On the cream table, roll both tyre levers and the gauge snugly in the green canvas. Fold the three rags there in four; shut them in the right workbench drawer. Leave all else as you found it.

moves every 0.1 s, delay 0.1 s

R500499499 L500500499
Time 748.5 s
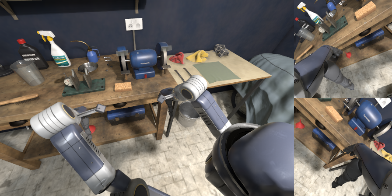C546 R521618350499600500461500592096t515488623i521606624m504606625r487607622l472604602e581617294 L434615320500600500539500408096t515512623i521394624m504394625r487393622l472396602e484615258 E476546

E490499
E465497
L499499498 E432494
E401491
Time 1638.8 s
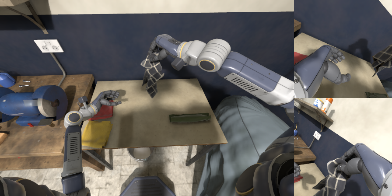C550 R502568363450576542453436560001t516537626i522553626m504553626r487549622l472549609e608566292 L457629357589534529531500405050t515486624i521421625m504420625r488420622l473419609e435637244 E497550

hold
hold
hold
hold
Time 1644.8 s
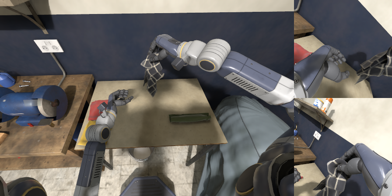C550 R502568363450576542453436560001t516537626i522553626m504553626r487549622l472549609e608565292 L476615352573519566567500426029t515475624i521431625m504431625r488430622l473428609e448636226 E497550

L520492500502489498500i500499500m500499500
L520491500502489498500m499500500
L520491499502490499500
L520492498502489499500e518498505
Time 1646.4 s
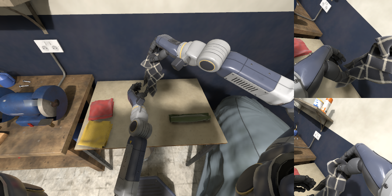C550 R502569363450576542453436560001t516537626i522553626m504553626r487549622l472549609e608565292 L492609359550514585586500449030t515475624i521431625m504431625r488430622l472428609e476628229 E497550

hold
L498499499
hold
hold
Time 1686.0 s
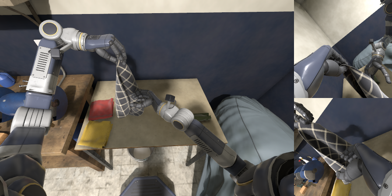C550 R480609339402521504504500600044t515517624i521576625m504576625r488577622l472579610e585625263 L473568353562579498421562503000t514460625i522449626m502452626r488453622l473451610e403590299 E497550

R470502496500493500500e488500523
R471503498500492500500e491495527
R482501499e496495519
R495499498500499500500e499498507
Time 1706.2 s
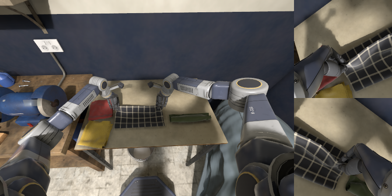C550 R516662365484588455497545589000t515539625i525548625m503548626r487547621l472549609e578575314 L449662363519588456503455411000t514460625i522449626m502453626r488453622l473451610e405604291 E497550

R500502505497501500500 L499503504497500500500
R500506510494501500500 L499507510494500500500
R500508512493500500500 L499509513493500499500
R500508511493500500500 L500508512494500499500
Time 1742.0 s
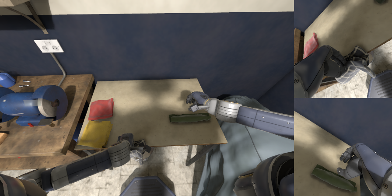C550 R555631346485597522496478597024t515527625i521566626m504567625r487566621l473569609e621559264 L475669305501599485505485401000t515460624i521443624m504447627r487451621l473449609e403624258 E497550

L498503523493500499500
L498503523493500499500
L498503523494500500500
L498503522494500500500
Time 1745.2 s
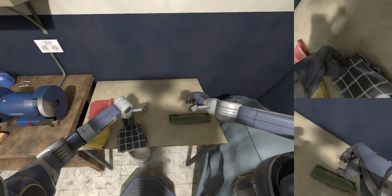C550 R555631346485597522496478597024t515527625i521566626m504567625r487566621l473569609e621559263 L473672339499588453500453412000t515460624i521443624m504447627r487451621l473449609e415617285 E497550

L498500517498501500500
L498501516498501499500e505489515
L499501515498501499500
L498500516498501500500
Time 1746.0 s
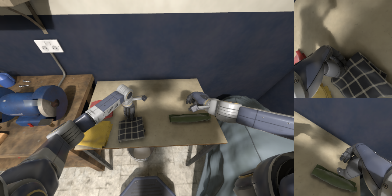C550 R555632346485597522496478597024t515527625i521566626m504567625r487566621l473569609e621559263 L472673352498584446497446416000t515460624i521443624m504447627r487451621l473449609e423609297 E497550

hold
hold
hold
hold
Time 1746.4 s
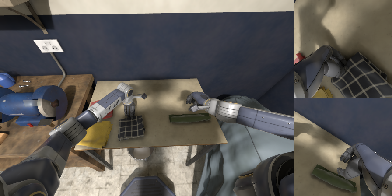C550 R555632346485596522496478597024t515527625i521566626m504567625r487566621l473569609e621559263 L472673354498584446497446416000t515460624i521443624m504447627r487451621l473449609e423608297 E497550

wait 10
L499499500
Lt502484493i499505498m500507496r500498500l499498500
Lt500497498i500498500m499497498r500491501l499494500
Lt500511500i500490501m500485500r500483501l499485500
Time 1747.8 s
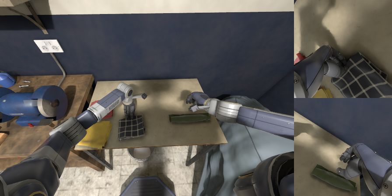C550 R555632346485596522496478597024t515527625i521566626m504567625r487566621l473569609e621559263 L472673354498584446497446416000t515460624i521443624m504447627r487450621l472448609e423608298 E497550

L499499499499500500500t499516501i500488502m500485500r500486500l500486500
Lt499517501i500490501m500487499r501492499l500490500
L499499500t500509501m500495499r500494499l501492500
L499497504502500500500t500503500i500499500
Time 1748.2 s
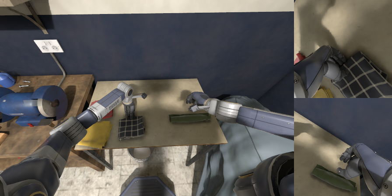C550 R555632346485596522496478597024t515527625i521566626m504567625r487566621l473569609e621559263 L472673354498584445497445417030t515476624i521431625m504431625r488434621l472432609e424608298 E497550

L499496508503500500500
L500496510504500500500
L500495510504500500500
L499489511507500499500
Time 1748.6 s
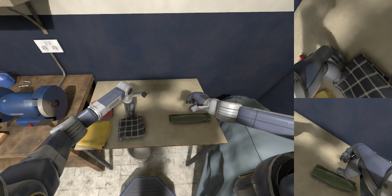C550 R555632346485596522496478597024t515527625i521566626m504567625r487566621l473569609e621559263 L472671359498586449497449414031t515476624i521431626m504430625r487430621l473428609e424607299 E497550

L498484512510500499500
L498482512511500500500
L499481510511500500500e490497499
L500478504511500499500e487499496
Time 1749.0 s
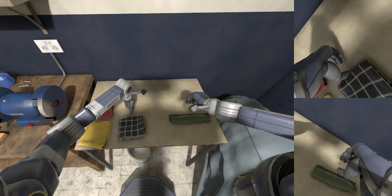C550 R555631346485596522496478597024t515527625i521566626m504567625r487566621l473569609e621559263 L472664365498593464496464407031t515476624i521431626m504430625r487430621l473428609e420606298 E497550

L499476496510500499500e485502492
L499475492509500500500e487502491
L499475491509500500500e488502492
L500475491509500500500e489501493
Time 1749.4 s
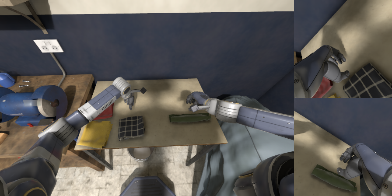C550 R555631346485596522496478597024t515527625i521566626m504567625r487566621l473569609e621559263 L472655364499597476496476403031t515476624i521431626m504430625r487430621l473428609e414607294 E497550

L500477492508500500500
L500486495505500500500
hold
hold
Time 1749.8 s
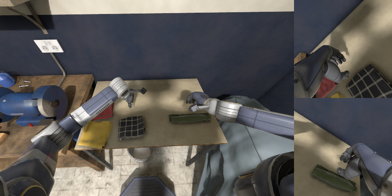C550 R555631346485596522496478597024t515527625i521566626m504567625r487566621l473569609e621559263 L472647362499599486496486401031t515476624i521431626m504430625r487430621l473428609e412608293 E497550

hold
L499499499
hold
hold
Le507508497
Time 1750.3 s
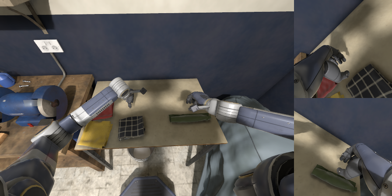C550 R555632346485596522496478597024t515527625i521566626m504567625r487566621l473569609e621559263 L472647362499599486496486401031t515476624i521431626m504430625r487430621l473428609e412607293 E497550

L500499500e514517493
Le518520491
Le518518491
Le518516491
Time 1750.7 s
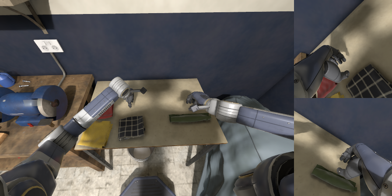C550 R555631346485597522496478597024t515527625i521566626m504567625r487566621l473569609e621558263 L472647362499599486496486401031t515476624i521431626m504430625r487430621l473428609e418615289 E497550

L498500498e518515490
L493497493504500496500e508518481
L487492487509499492500
L483490483511499491500
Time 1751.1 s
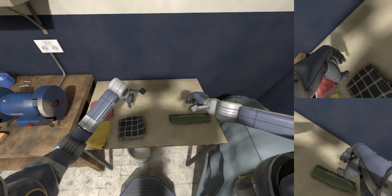C550 R555632346485597521496478597024t515527625i521566626m504567625r487566621l473569609e621558263 L470646360503599490496490401031t515476624i521431626m504430625r487430621l473428609e421623280 E497550

L483490482511500491500
L484490483511499490500
L484490483511499490500
L484491483512500491500
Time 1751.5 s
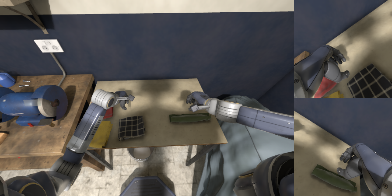C550 R555631346485596522496478597024t515527625i521566626m504567625r487566621l473569609e621558263 L463641353520598509497510401031t515476624i521431626m504430625r487430621l473428609e423632260 E497550

L484491483512499491500
L484491483511499490500
L483491483511500490500
L483491484511499491500
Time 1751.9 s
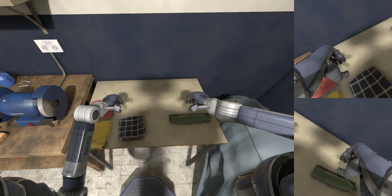C550 R555631346485596522496478597024t515527625i521566626m504567625r487566621l473569609e621558264 L458638348532592524500525403031t515476624i521431626m504430625r487430621l473428609e437637241 E497550

L484491484511499491500
L485495485508495492500
L487499487505490493500
L489501488503488493500
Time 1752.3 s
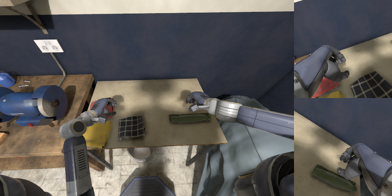C550 R555631346485597522496478597024t515527625i521566626m504567625r487566621l473569609e621558264 L451634342541583539510538408031t515476624i521431626m504430625r487430621l473428609e455636231 E497550

L489500488503488492500e537489487
L488500487503488492500
L488501488502487493500
L489501488502487493500
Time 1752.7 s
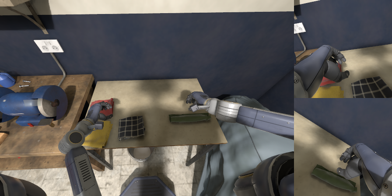C550 R555631346485596522496478597024t515527625i521566626m504567625r487566621l473569609e621558264 L446634337542575551534539415031t515476624i521431626m504430625r487430621l473428609e471630226 E497550

L489501488503488492500e531483494
L489501488503488492500e534481499
L489501488503487493500e535479503
L489500488503487493500e533478505
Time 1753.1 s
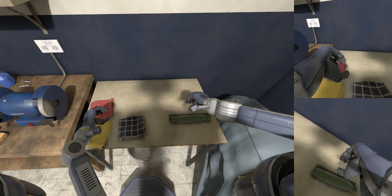C550 R555631346485597522496478597024t515527625i521566626m504567625r487566621l473569609e621558264 L441635333539568562554538425031t515476624i521431626m504430625r487430621l473428609e485622224 E497550

L489500488503487492500e526479504
L489501488502488492500e520482500
L489501488502488493500e516484498
L488501488503487493500e515484498
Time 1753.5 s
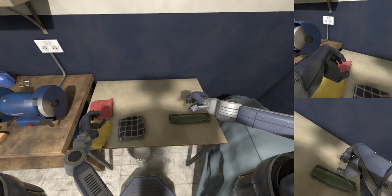C550 R555631346485596522496478597024t515527625i521566626m504567625r487566621l473569609e621559264 L436635328533561572571533438031t515476624i521431626m504430625r487430621l473428609e495614225 E497550

L489501488503487492500e514484498
L490500488503488492500e516482503
L490500489503488493500e516482506
L489501489503487493500
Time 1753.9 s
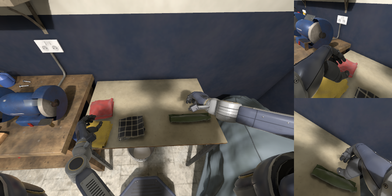C550 R555631346485596522496478597024t515527625i521566626m504567625r487566621l473569609e621559264 L432635325527555579584527453031t515476624i521431626m504430625r487430621l473428609e501606225 E497550

L489501488503487492500
L490500488503488492500
L490500488502488493500
L489501489502487493500
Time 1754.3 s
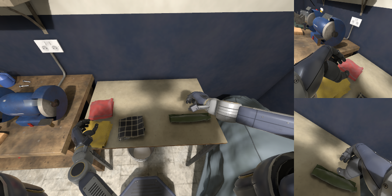C550 R555631346485596522496478597024t515527625i521566626m504567625r487566621l473569609e621559264 L427635320516549586595518473031t515476624i521431626m504430625r487430621l473428609e506600226 E497550

L489501489503487493500
L490501489503487492500e505490498
L490500489503487492500e503492496
L490500489503488493500e504492498
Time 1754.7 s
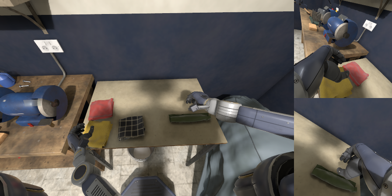C550 R555632346485596522496478597024t515527625i521566626m504567625r487566621l473569609e621559264 L422635315503544590600507493031t515476624i521431626m504430625r487430621l473428609e508596225 E497550

L490500489503488493500e506490505
L489502489504491490500e510489523
L489505490505496487500e508494533
L489508490506499486500e503503528
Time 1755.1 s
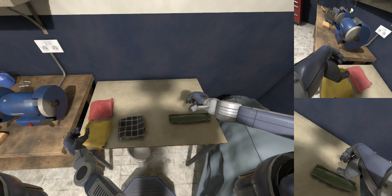C550 R555631346485596522496478597024t515527625i521566626m504567625r487566621l473569609e621558264 L418635312497540592600495505031t515476624i521431626m504430625r487430621l473428609e511592233 E497550

L489508490506499485500e497510517
L490508489506499485500e495513510
L490508488506499485500e493514510
L490508489506499485500e492516507
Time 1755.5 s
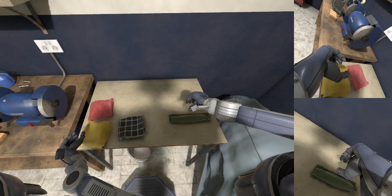C550 R555631346485596522496478597024t515527625i521566626m504567625r487566621l473569609e621558264 L414638308504531595596472505031t515476624i521431626m504430625r487430621l473428609e509597239 E497550

L489508490505498486500e490518500
L489508490505499486500e489519500
L490508489506499485500
L490508489506498485500
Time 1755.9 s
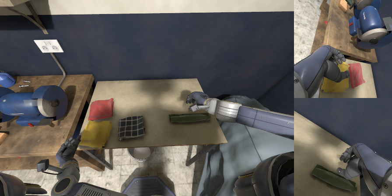C550 R555632346485596522496478597024t515527625i521566626m504567625r487566621l473569609e621559264 L410642303508522597587451504031t515476624i521431626m504430625r487430621l473428609e504605240 E497550

L490508490506499485500
L490507490506499486500
L490508490506499486500
L490508490506499486500
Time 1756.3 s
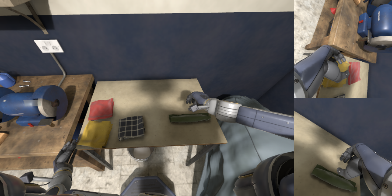C550 R555632346485596522496478597024t515527625i521566626m504567625r487566621l473569609e621559264 L406645299509511599574433501031t515476624i521431626m504430625r487430621l473428609e498613242 E497550

L490508490506499485500
L490508490506499485500
L490508489506499486500
L490508490506499486500
